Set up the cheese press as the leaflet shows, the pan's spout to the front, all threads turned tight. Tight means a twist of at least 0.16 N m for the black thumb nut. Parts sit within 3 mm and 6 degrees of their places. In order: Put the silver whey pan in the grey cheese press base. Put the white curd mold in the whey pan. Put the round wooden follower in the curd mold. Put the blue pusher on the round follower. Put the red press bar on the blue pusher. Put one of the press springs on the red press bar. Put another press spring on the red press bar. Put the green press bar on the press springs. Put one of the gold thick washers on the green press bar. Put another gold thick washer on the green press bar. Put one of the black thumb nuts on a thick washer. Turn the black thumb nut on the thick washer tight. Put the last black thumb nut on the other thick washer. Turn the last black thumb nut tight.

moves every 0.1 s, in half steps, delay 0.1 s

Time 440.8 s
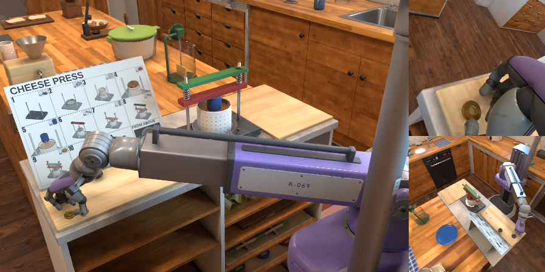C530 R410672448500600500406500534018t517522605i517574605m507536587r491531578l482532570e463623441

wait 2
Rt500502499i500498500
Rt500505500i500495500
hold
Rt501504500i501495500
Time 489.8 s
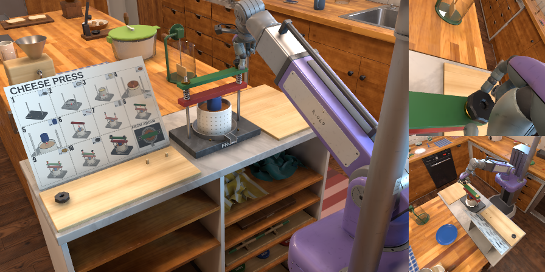C530 R525619561501600499485501599022t515518606i516579605m507532572r493528566l483530558e542581516

R502498502500366504500t501502499m499504513r499503511l499502512
R502498502500366504500t501504498i500495500
R502498504500374504500t501504498
R502496504500414504500t501504498i501495500m500501502
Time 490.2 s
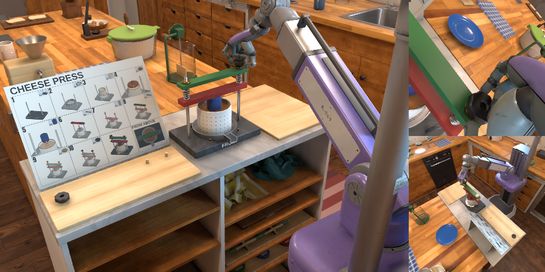C530 R525619562501600500414501551020t516521605i517576605m506536586r491531578l482532570e557581528

R502498502498460502500t499500500i501495500
Rt500501500i500499500
Rt499504499i500497499m500500499r500499498l501500499
Rt501507498i501494498m500498496r500499496l502499496
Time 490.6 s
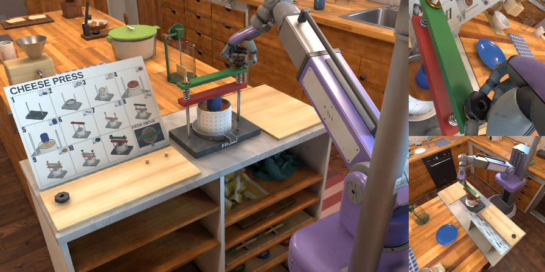C530 R525619562500600500403500526018t517522605i517573605m506536586r491531578l482532570e560580537

Rt501512496i502489495
Rt501517494i503483492m500498496r500499496l502499496
R502498500500508500500t501518494i503483492m500498496r500499496l501499496
R502498498500522500500t501519493i503482491m500499496r500499496l501499496
R502498498500534500500t502519493m501499496r500499496l501500496
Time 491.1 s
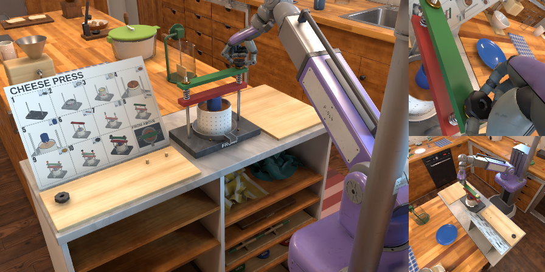C530 R525619562500600500404500527014t517524604i517572605m506534581r492530574l483531565e560580537

R502498498500540502500m501499496r500499496l501500497
R502498500502542500500m500499496r500499496l501500497
R502498500502542500500m500499496r500499496l500500497
R502498498500542500500m500499496r500499496
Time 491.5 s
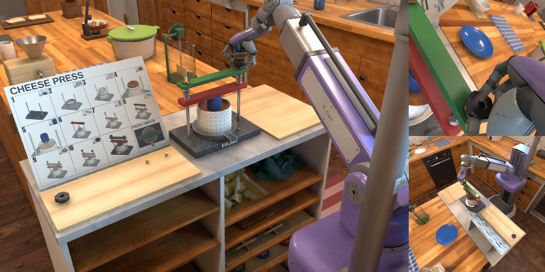C530 R525619562500600500413500550013t517524604i517572605m507532576r492529570l484530560e559581531

R502498498500542500500m500500497r500500496
R502498498500542500500m500500497r500500496l500501499
R502498498502542500500
R502498498502542500500
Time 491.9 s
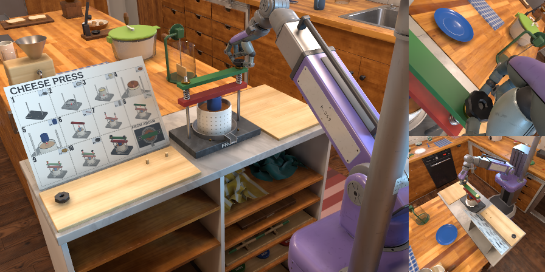C530 R525619562500600500431500572012t517524604i517572605m507532572r492528566l483530558e556581524

R502498498500542500500m500501498r500501498
R502498500500542500500
R502498498500542500500
R502498498500540500500
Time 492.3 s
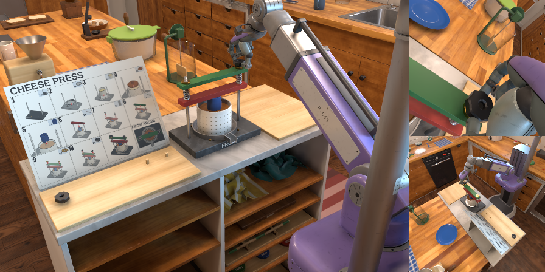C530 R525619562500600500454500589013t517524604i517572605m507532570r492529564l483531557e552581519

R502498498500540500500
R502498498500542498500
R502498498500542498500
R500498498500542500500
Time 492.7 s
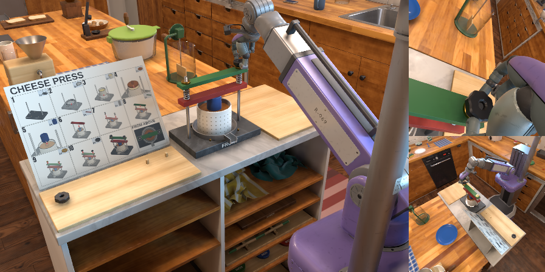C530 R525619561500600500480500598013t517525604i517572605m507533570r492529564l483531557e546581516

R502498498500542500500
R502498498500542500500
R502498498500542500500
R500498498500540500500
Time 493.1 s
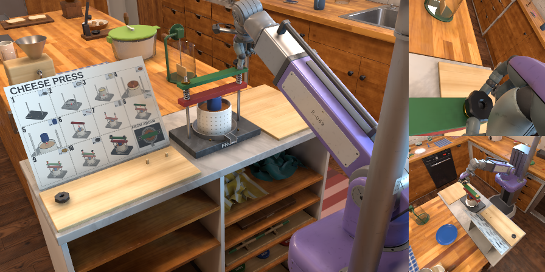C530 R525619561500600500508500600013t517525604i517572605m507533570r492529564l483531557e540581515

R500498500500540498500
R502498500500532498500
R502498500500518500500
R502498500500506500500
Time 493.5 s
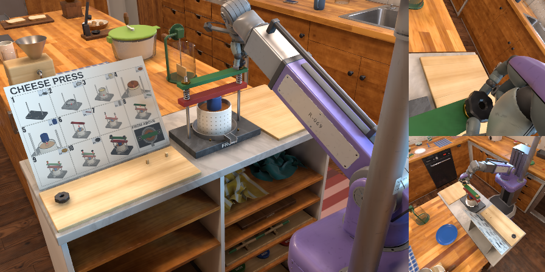C530 R525619561500600500533500594013t516525604i517572605m507533570r492529564l483531557e533581516

hold
hold
R502498498500514500500
R502498498500524500500
